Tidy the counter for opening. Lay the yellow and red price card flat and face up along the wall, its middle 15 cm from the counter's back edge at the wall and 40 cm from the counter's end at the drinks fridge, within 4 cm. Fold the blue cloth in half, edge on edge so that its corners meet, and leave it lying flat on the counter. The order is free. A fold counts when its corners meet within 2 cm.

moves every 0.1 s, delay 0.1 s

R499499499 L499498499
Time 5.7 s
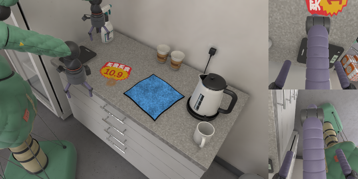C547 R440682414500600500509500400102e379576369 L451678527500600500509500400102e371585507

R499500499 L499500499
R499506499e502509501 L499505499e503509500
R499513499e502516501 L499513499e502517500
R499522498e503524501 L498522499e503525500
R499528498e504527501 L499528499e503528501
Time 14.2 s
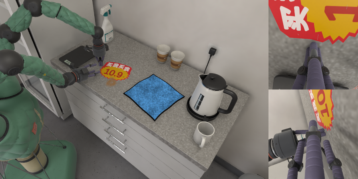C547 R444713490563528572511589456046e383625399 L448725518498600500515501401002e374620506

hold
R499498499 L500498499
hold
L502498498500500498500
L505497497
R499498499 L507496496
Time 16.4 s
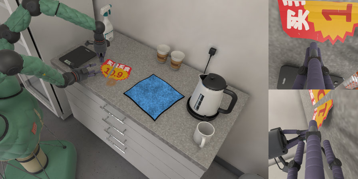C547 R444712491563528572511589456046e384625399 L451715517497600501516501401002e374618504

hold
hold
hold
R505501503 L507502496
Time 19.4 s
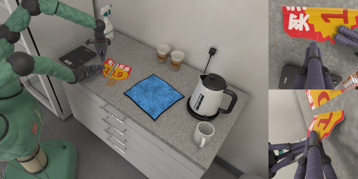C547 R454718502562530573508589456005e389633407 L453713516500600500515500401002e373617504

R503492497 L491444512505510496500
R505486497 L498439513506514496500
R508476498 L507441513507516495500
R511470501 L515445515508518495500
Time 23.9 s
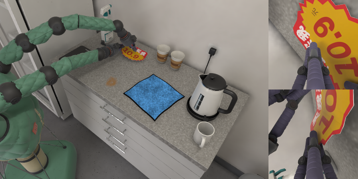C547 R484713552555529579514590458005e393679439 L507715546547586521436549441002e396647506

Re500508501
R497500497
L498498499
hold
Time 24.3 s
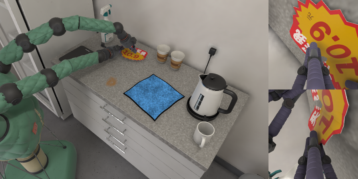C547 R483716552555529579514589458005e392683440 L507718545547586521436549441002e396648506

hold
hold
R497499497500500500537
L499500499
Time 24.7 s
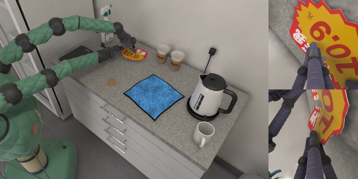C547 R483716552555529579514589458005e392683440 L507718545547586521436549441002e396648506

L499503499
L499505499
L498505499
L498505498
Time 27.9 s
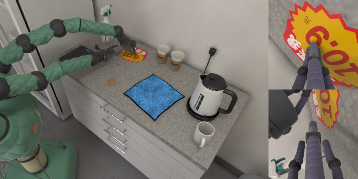C547 R475712540555529579514589458043e384677428 L507723545547586521436549441002e397650506

hold
R496497493498498502500e507482496 L498490499
R494497486496496504497e512465490 L497481499
R492494475494494507500e517445481 L497468497
R489494467491493509495e520437478 L496460494499499499500
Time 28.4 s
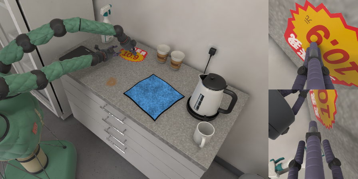C547 R474712539553531579513589456043e385672426 L507722546547586521436549441002e396649506

R488494463489494511500 L497460487497496499500
R488495462487495511500 L498465480495492500500
R489496462487497511500e520437482 L500472474493489500500
R490497463487499510500e516444484 L501481473493489500500
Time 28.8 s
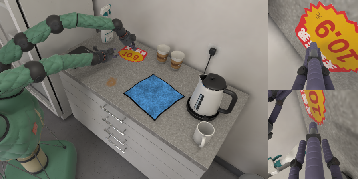C547 R472711529544545578507585448038e391651419 L506710542547586520439548437002e394643504

R491499466487500509500e513456488 L502489473493489500500
R492499469488501508497 L501494474493489500500
R492499469488502507496 L502497474492489500500
R493499466487504507500 L502498472492488499500
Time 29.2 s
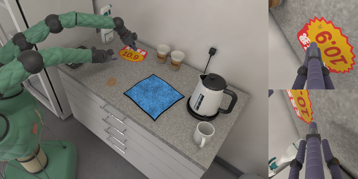C547 R469710518538559571500577436038e395635414 L507705534544588519448543426002e395641501

R494498463486505507500 L502499471492488499500
R493497458484506507500 L502499467491486499500
R492496450482507507500 L503499463490484499500
R490495442480509507500 L504500459488483500500
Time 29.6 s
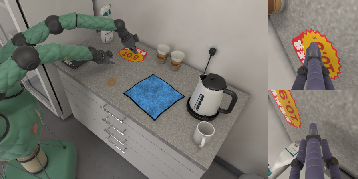C547 R467710507535572560491567426034e394627410 L508706525542589517459536416002e397640497

R488495436479509508500 L505500456487482500500
R485495433479509509500 L505500456487481499500
R481495432480507510500 L505499456487481499500
R478494432481505511500 L504500456488481499500
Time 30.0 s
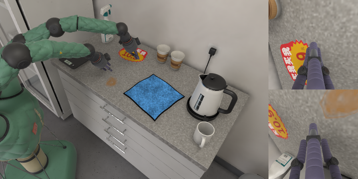C547 R464709488533586540479548415034e391619403 L510706512540591513478523405002e399641491

R475493433483502513500 L504500455487481499500
R474493433484501514500 L504500455487481499500
R472493433485500515500 L505501455487481499500
R471494436485500515500 L505506454488482499500
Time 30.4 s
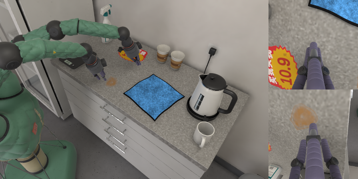C547 R456707466522595521471527408034e388613395 L512707497538592508499509400002e401642486

R471494439486500515500 L505515452488483499500
R475495447488500513500 L504524455490485500500
R479495457490500510500 L503532463493490500500
R485496470493500507500 L501534473496494500500
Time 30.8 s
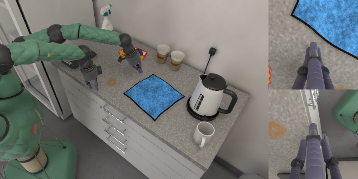C547 R448706446507600507468508406034e385609386 L514711482538592503519496402002e404644480

R491497483 L501530482
L499520488
R498498498499500501500 L499511493
hold
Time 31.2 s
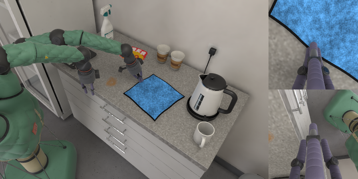C547 R444705438501600501468501405034e385608384 L515722475537593502524492403002e406649477

hold
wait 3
R499499499 L498498500
hold
R499500500
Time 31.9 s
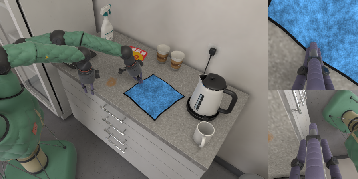C547 R444705438500600500468500405034e385608384 L515723474538593502524492403002e406649477

hold
R499499500
hold
hold
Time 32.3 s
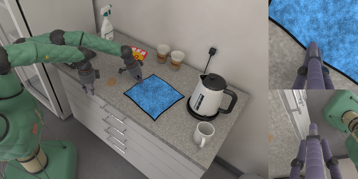C547 R444705438500600500468500405034e385608384 L515723474538593502524492403002e406649477

L499499500
L500501500
L498502501
L494501502
L489500505
L483501508
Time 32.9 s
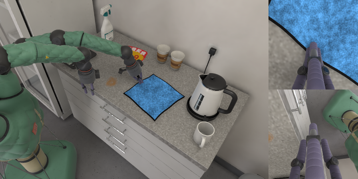C547 R444705438500600500468500405034e385608384 L515723475538593502524492403002e406649477

L476503511
L470505515
L464507518
L458510521
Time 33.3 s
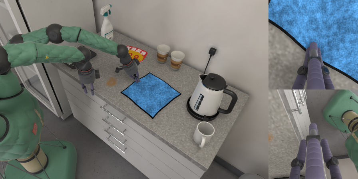C547 R444705438500600500468500405034e385608384 L509723478539592502524492403002e401642481

L454512522
L452514523
L451517523
L450518523
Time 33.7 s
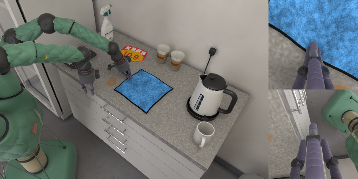C547 R444705438500600500468500405034e385608384 L496724485540592502525491403002e392632489

L449520523
R500499500 L449522522
L451523520
L455524517
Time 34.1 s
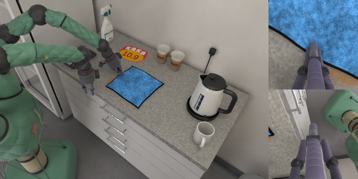C547 R444705438500600500468500405034e385608384 L483724493541591502525491403002e382624495

L460524514
L465523511
L472523507
L480523503
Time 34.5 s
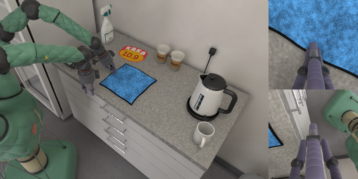C547 R444705438500600500468500405034e385608384 L472724498542591502525491404002e374619498

hold
L489523499
hold
hold
R502499509500501500500 L492514500500502506510
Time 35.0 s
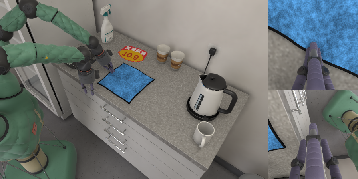C547 R444705438500600500468500405034e385608384 L470724500542591502525491403002e372618499

R504500520500502500500 L495505503501502509511
R507502535500503500500 L502493510501504513500
R508503546500504500500 L512483518501505516520
R509505554500504500500 L523481527501506519500
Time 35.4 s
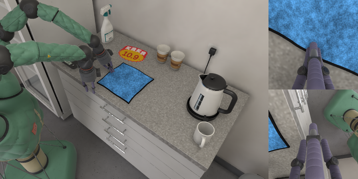C547 R445706443500600500466500406034e387610388 L469723501535594502523493403005e374619499

R509507557500504500500 L530485533501507520511
R508511551500504500500 L530492532500507519500
R508514545 L528498530500506517500
R506516537 L524500526500505515504
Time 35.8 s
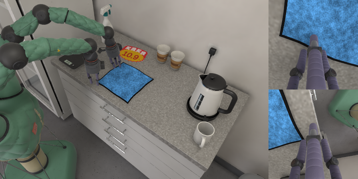C547 R449708462500600500462499408034e391619402 L478719511514599500517498402030e387629500

R504515529 L519501522501505512500
R503514522 L515501518501504510500
R502509514
L503500505
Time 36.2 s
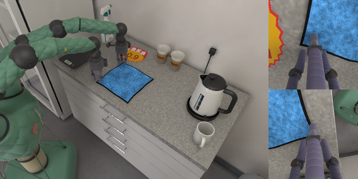C547 R451714472500600499461499408034e394627411 L485720519499600500512500401034e401650498

hold
hold
R499499499500501500500
hold
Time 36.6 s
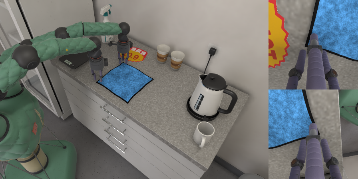C547 R451715474500600500461500408034e394628413 L486720521496600500511500401034e404657496

hold
hold
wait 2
R499498498 L497498498
L497498497
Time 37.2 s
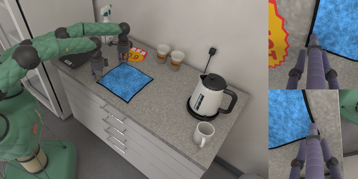C547 R451715474500600500460499408034e394628413 L487720521496600500511501401034e404657496

hold
hold
hold
R495507502 L498502501500500499500
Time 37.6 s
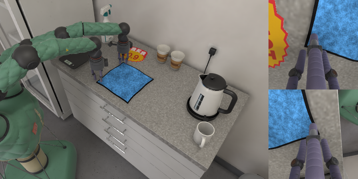C547 R451715474500600500460499408034e394628413 L486720520496600500511501401034e404656496

R491514505501501499500 L498505503500501498500
R490521506 L498508504500501497500
R493520504 L498507504500501497500
R496514501
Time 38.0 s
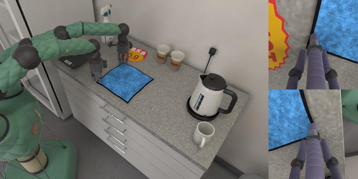C547 R449720476500600500459500409034e394629413 L486722522498600500510500401034e403655498

L498501500
hold
R499499499
hold
hold
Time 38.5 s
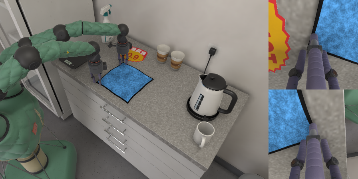C547 R449723476500600500459500409034e394630414 L486723522500600500510500400034e402654499

R499500499 L498499499
R499501499 L498501499
R499502499500500500490 L498502498500500500490
hold
R500501500500500500490 L497501498500500500490
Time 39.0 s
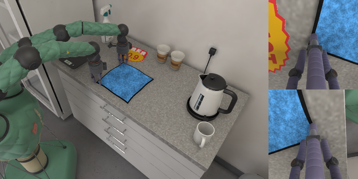C547 R449724476500600500459501409034e394630414 L486723522500600500510500400034e402654499

R500502500 L497502497
R500502500500500500490
R500502500500500501490 L497502497500500500490
R500502500500500501491 L497502497500500500490
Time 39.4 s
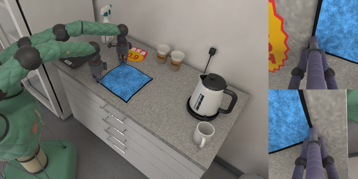C547 R449724477501600501459501409015e395631414 L486724522500600500510500400024e402653499

R500502500500500501493 L497503497500500500490
R499502499499500500495 L497503497501500500490
L498502498501500500493
L498502498500500501493
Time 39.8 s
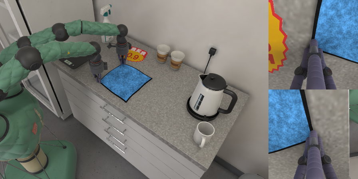C547 R450724477501600501459501409006e395632415 L486724522500600500510500400011e401652499

hold
hold
hold
hold
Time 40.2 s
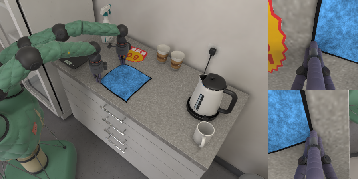C547 R450724477501600500459501409006e395632415 L485724521499600499510500401006e401653499

R494497501 L494497502501500500500
R489492503500499501500 L489491505
R482485507 L482484509
R477479510 L476477512501499499490
R473474513 L471472515
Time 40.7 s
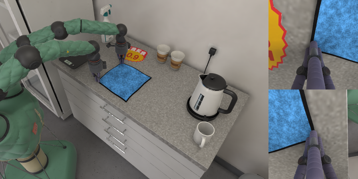C547 R447722479500600500459500409006e393630415 L483723523499600500510500401006e399649500

R469472515500499500500 L467471517
R466473517 L465471519500499500500
R465474518500498501500 L463473520500499500500
R464476519 L462474521
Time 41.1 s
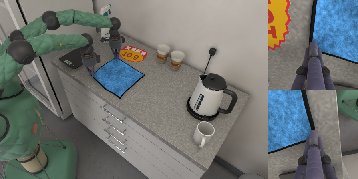C547 R438714484500600500460500408006e388625417 L473714528500600500511500401005e390636504

R463477519 L461477521500499500500
R462478519500499500500 L460478521
R462480519 L461479521501498500500
R465482518500499500500 L463481520
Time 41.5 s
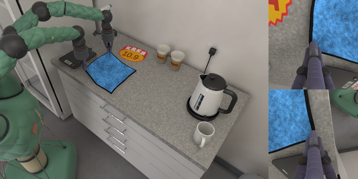C547 R426707490500600500461500408006e381620419 L461707535500600500512500401005e379626508

R468484516500499501500 L467483518
R474487513 L473485515
R480489509 L479488511
R487493505500499500500 L487492507
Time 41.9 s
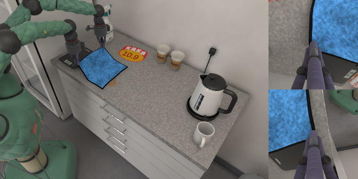C547 R416702496500600500462500407006e375617422 L450702541500600501514501401005e370619510

L493495503
hold
R499498499 L499497500
hold
